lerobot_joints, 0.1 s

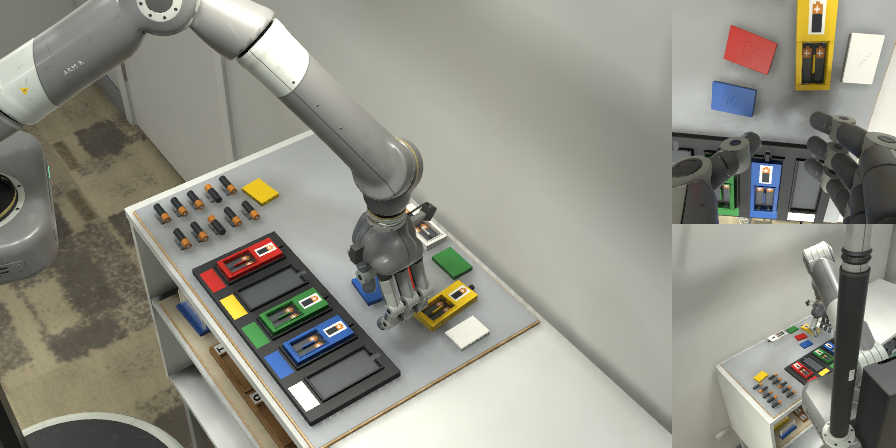R joints 1 53 -24 87 12 54 21, 650 -181 86, -1 0 -100, 34 -94 0, 53, tips 0 -39 176, 30 37 178, 0 37 178, -30 37 178. Torso joints 902. Base. Camera 299 -1163 1248, 19 70 -69, 96 -29 -2
{"j1.pos": 0.8, "j2.pos": 53.1, "j3.pos": -23.8, "j4.pos": 86.7, "j5.pos": 12.0, "j6.pos": 54.1, "j7.pos": 21.1, "grip.pos": 35, "thumb_x.pos": 0.0, "thumb_y.pos": -38.8, "thumb_z.pos": 175.5, "index_x.pos": 30.3, "index_y.pos": 37.0, "index_z.pos": 178.0, "middle_x.pos": 0.0, "middle_y.pos": 37.1, "middle_z.pos": 178.2, "ring_x.pos": -30.3, "ring_y.pos": 37.0, "ring_z.pos": 178.2, "t1.pos": 902.0, "forward.pos": 0.0, "left.pos": 0.0, "turn_left.pos": 0.0}

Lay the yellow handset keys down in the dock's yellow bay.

{"j1.pos": 1.0, "j2.pos": 59.8, "j3.pos": -23.7, "j4.pos": 72.6, "j5.pos": 9.0, "j6.pos": 61.8, "j7.pos": 22.2, "grip.pos": 35, "thumb_x.pos": 0.0, "thumb_y.pos": -37.9, "thumb_z.pos": 175.6, "index_x.pos": 30.3, "index_y.pos": 36.8, "index_z.pos": 178.0, "middle_x.pos": 0.0, "middle_y.pos": 37.0, "middle_z.pos": 178.2, "ring_x.pos": -30.3, "ring_y.pos": 36.8, "ring_z.pos": 178.2, "t1.pos": 902.0, "forward.pos": -0.1, "left.pos": 0.0, "turn_left.pos": 0.0}
